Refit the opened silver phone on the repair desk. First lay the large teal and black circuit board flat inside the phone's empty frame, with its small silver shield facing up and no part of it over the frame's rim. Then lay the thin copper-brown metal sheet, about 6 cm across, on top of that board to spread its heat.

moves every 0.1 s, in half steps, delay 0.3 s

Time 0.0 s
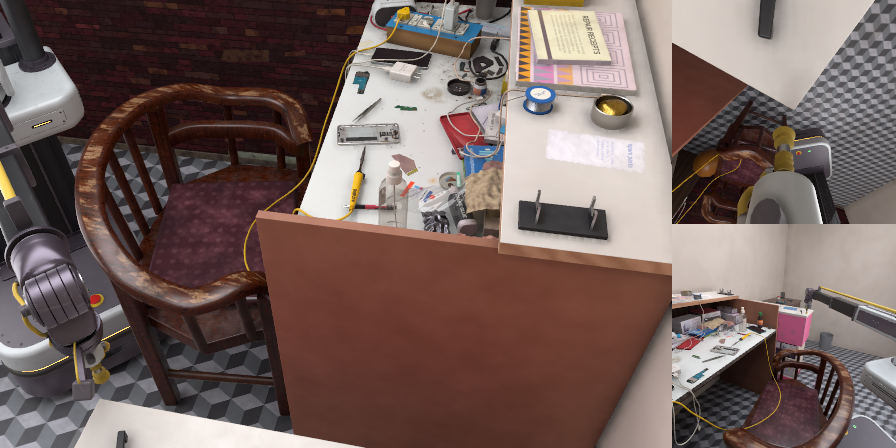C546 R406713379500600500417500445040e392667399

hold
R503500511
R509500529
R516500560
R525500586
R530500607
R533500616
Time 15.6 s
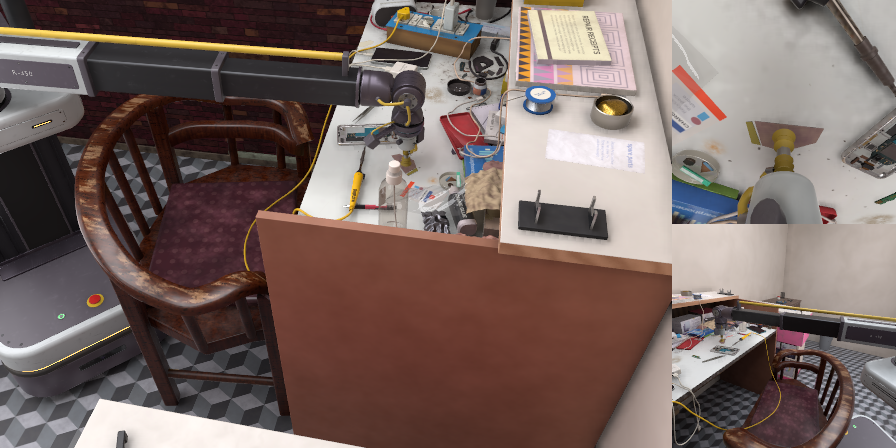C546 R530741530501600500429501571000e505692534

R500462500500498500500
R499448501500484500500
R496452504500470500500
R492456512500460500500
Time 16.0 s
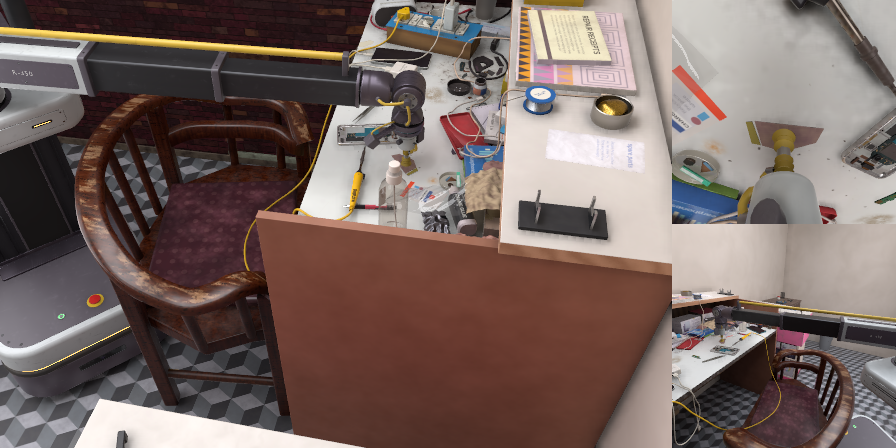C546 R530741530501600500429501571000e505691534

R487460518500458500500
R481468524501458501500
R477476528501460501500
R475484534500458500500
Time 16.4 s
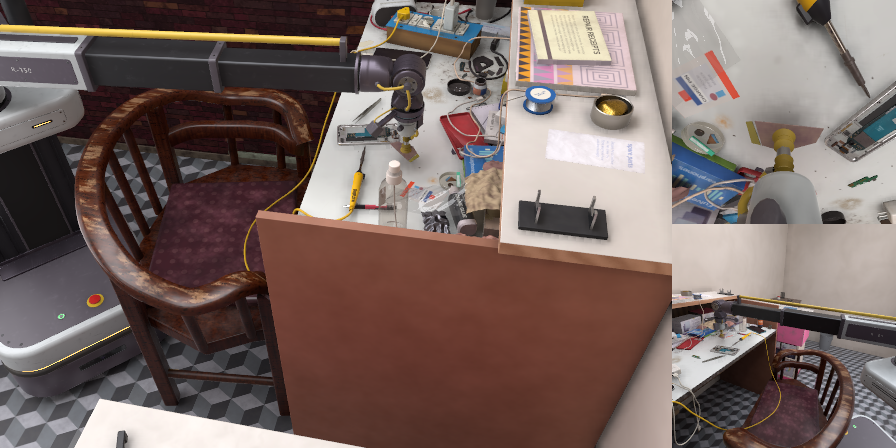C546 R529732531501600500421501561000e504683535

R474490535500458500500
R474496535500460500500
R472498537500460500500
R472500537500460500500
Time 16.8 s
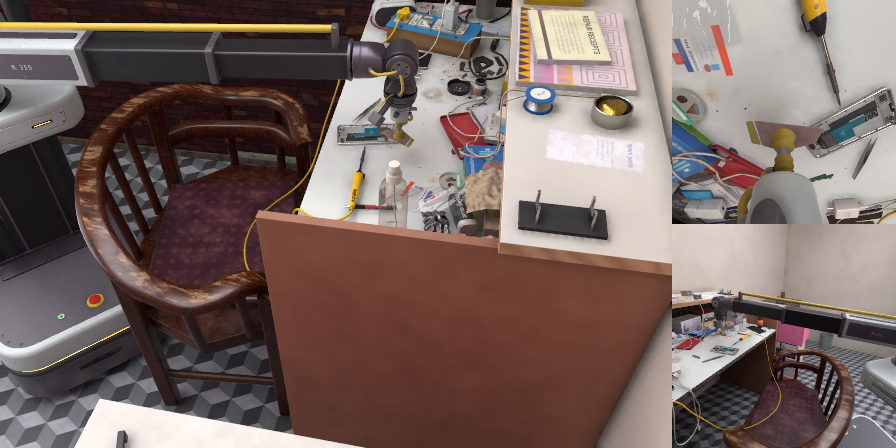C546 R525726537500600500406500533000e500678539

R472502537500458500500
R472504537500458500500
R472506537500460500500
R474508535500460500500
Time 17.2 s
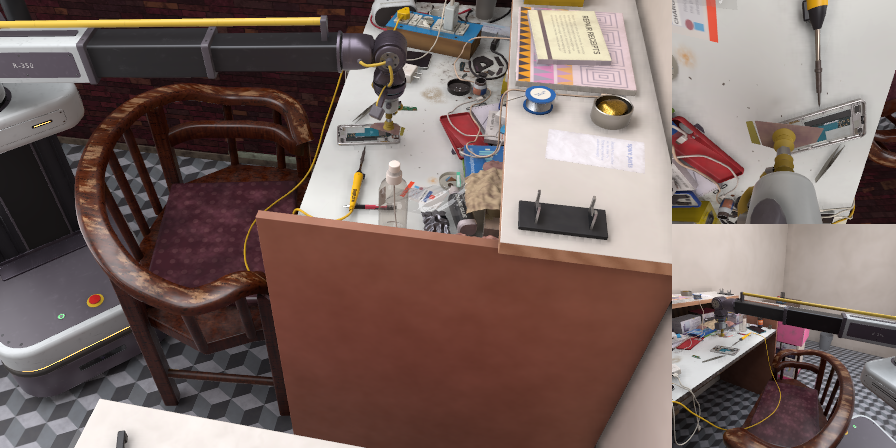C546 R520726543500600500400500509000e494678546

R475512534501462501500
R476516532501470501500
R480518528500480500500
R485514519
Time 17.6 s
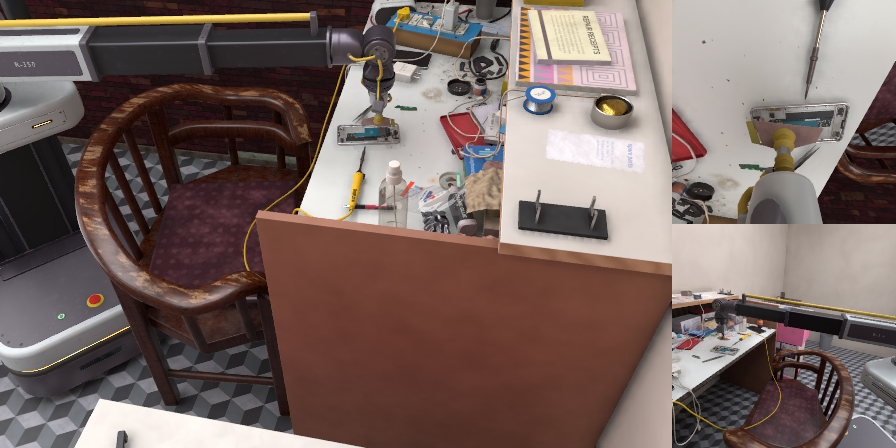C546 R515726550500600500402500481000e489679552

R491510510
hold
hold
hold
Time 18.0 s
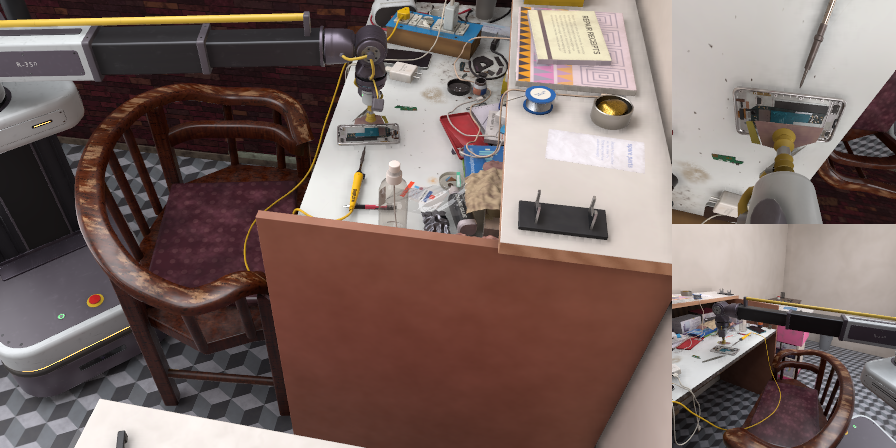C546 R510730557500600500407500463000e485682557

R500514500
R499528501
R499536501
R497534500
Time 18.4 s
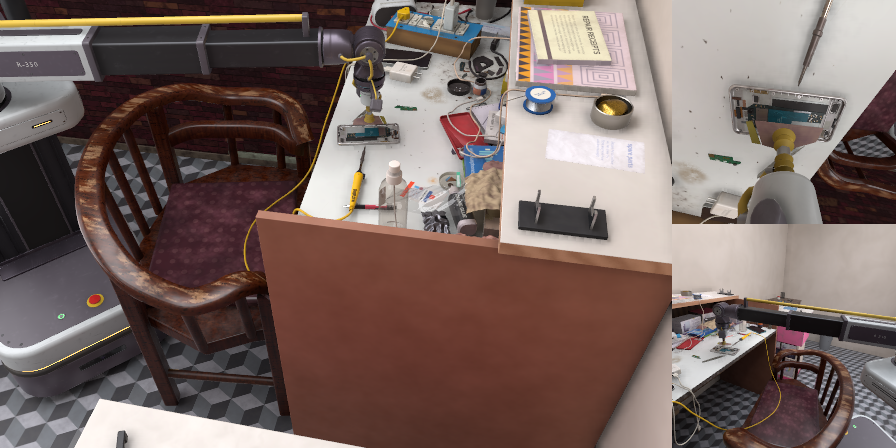C546 R510731557500600500407500463000e485682557

R499526499
R500520500
R500514500
R500510500
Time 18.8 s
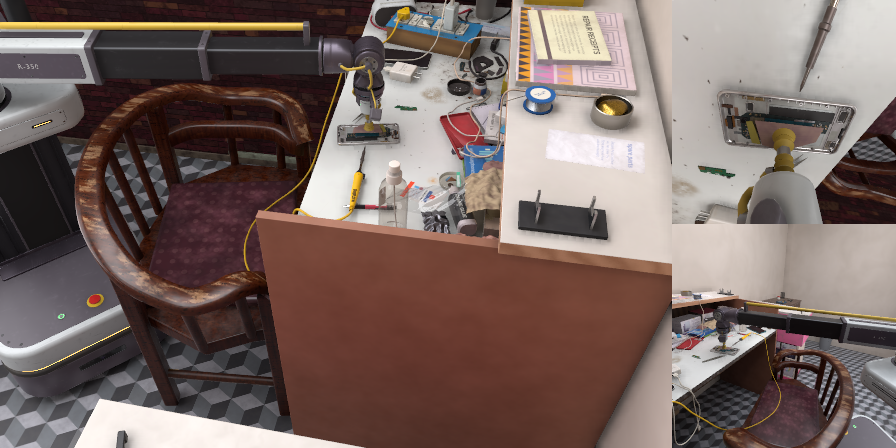C546 R510736557500600500407500463000e485687558

R500504500499500501500
R500504500
hold
hold
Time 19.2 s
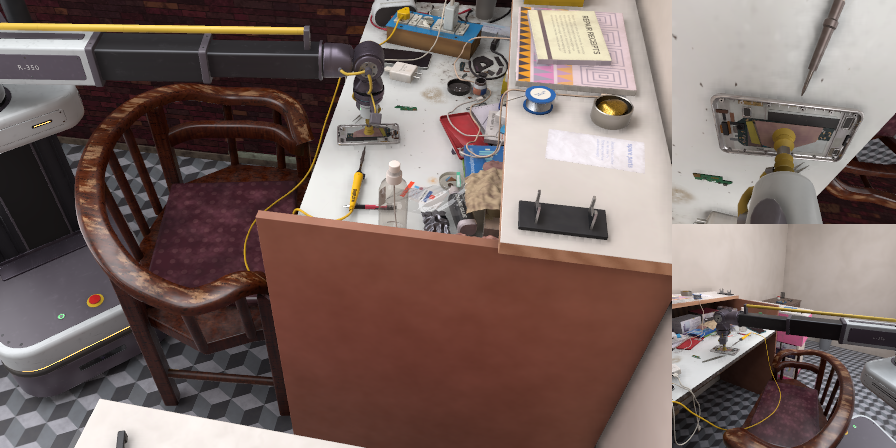C546 R510739557500600500407500463000e485690558

R500504500500500500530
hold
hold
R500502500
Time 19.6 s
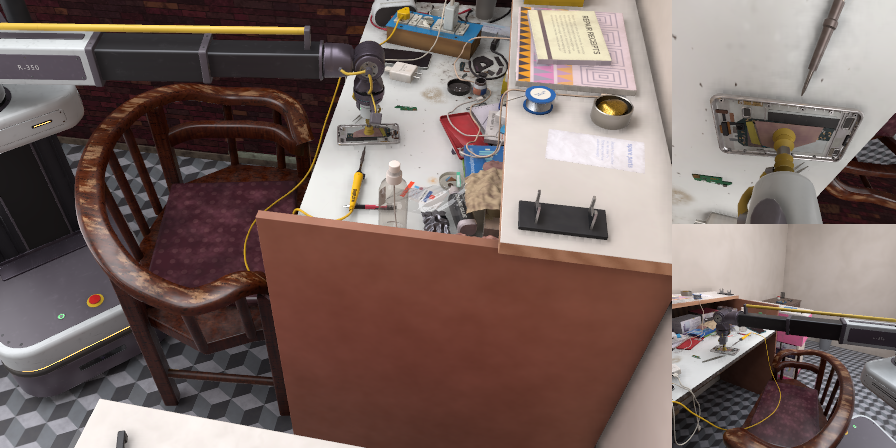C546 R510739557500600500407500463000e485690558

hold
hold
hold
hold
R500484500
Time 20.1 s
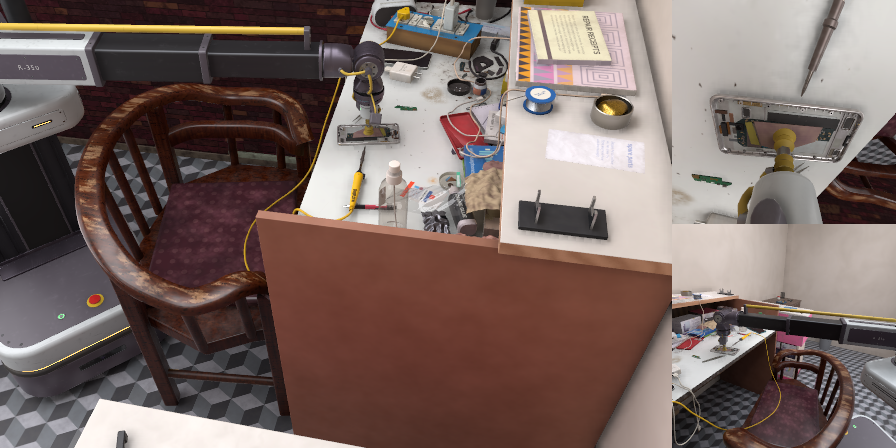C546 R510740557500600500407500463040e485690558

R500464500
R496436499
R489416501
R475404501
R459404504
R446414503
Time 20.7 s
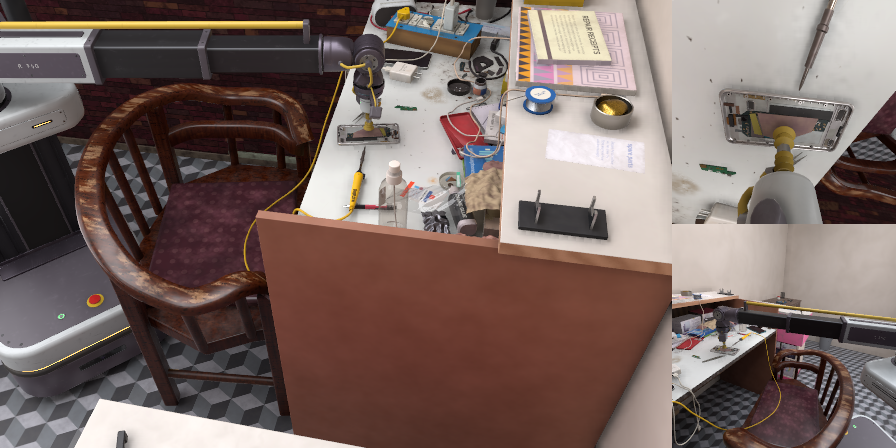C546 R509734557500600500407500463040e484685558

R444428503
R453450501
R468466503
R482482502
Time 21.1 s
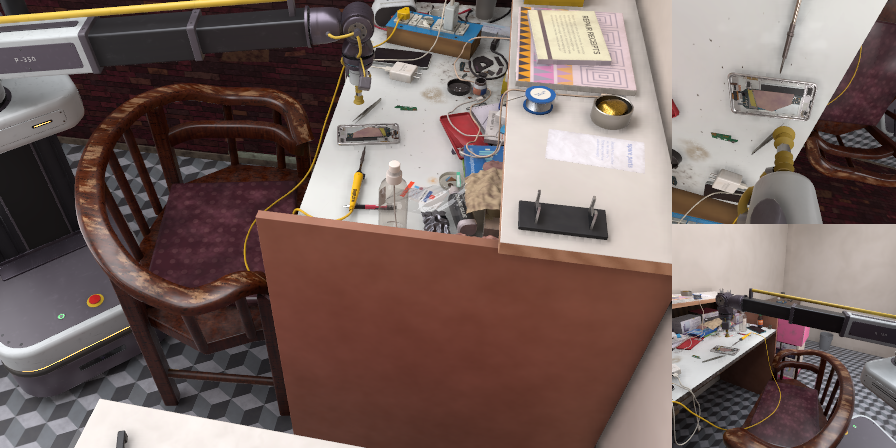C546 R503715558500600500407500463040e478669558

R490490502
R496494499
hold
hold
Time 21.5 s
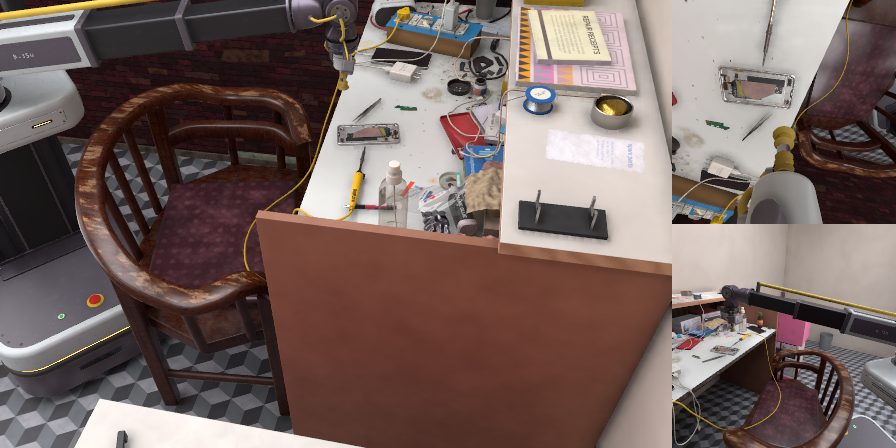C546 R496708558500600500407500463040e470662559

hold
hold
hold
hold
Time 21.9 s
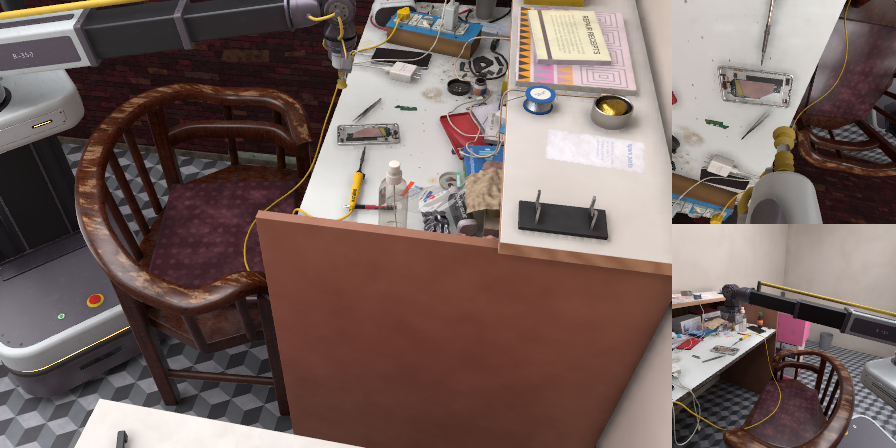C546 R495707558500600500407500463040e470661559

hold
hold
hold
hold
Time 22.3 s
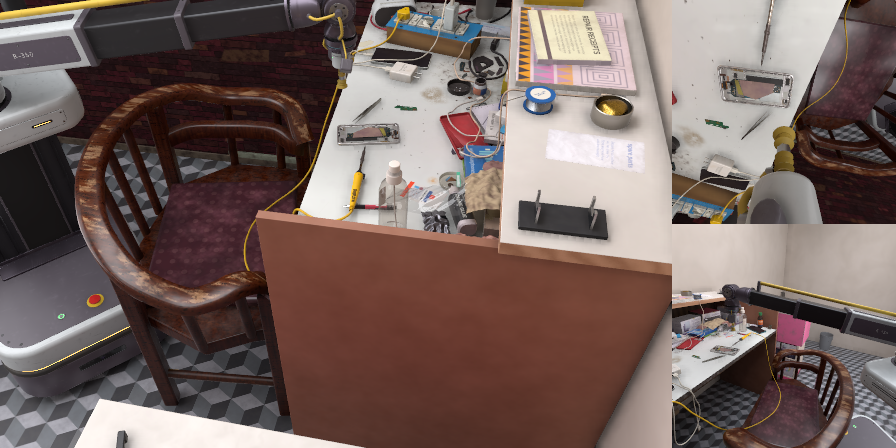C546 R495707558500600500407500463040e470661559

hold
hold
hold
hold
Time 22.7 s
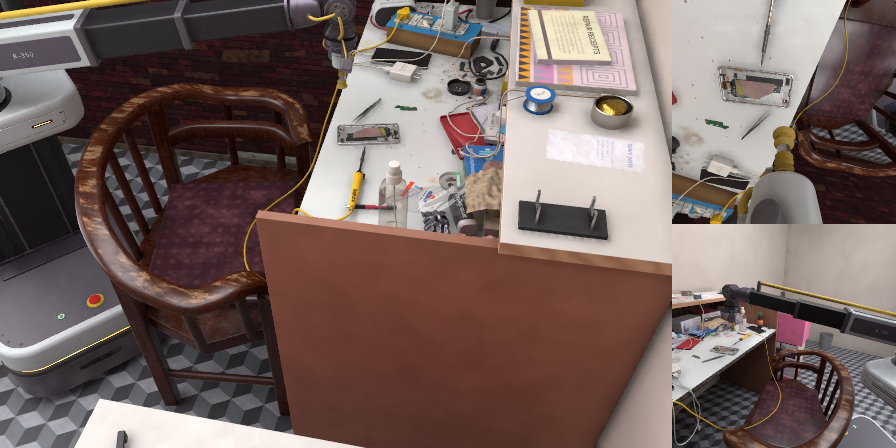C546 R495707558500600500407500463040e470661559

done
